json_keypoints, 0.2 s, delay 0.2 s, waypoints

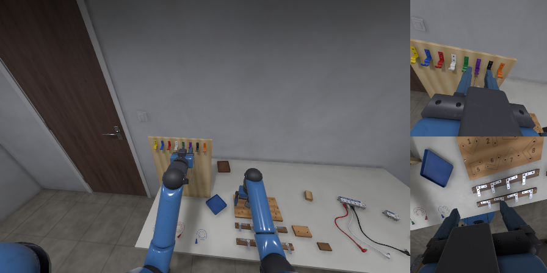R 589 -124 222, 0 0 -100, 0 -100 0, 94. L 642 200 511, 97 9 -21, 9 -100 0, 32. Base. Camera 118 16 943, 83 15 -54, 18 -98 0
{"right": {"points": [589.4, -123.6, 341.8, 589.4, -66.6, 221.8, 589.4, -180.6, 221.8]}, "left": {"points": [524.8, 189.5, 536.3, 644.0, 174.3, 511.2, 639.3, 225.8, 511.1]}, "base": [0.0, 0.0, 0.000]}

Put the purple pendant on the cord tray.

{"right": {"points": [589.8, -123.5, 341.6, 589.7, -66.5, 221.6, 589.7, -180.5, 221.6]}, "left": {"points": [538.7, 192.1, 531.7, 657.9, 176.9, 506.5, 653.2, 228.4, 506.4]}}
